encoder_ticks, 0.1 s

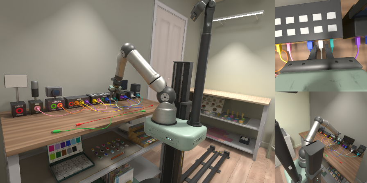R joints 62 42 -44 100 60 33 -49, 3 -622 63, 0 -42 -91, -100 0 0, 26. Torso joints 466. Base. Camera 783 491 364, -70 -70 -17, -71 70 6
2759,2528,1549,3188,2727,2426,1488,26,466,0,0,2048

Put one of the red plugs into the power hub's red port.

2709,2501,1487,3231,2716,2428,1540,26,467,0,0,2048
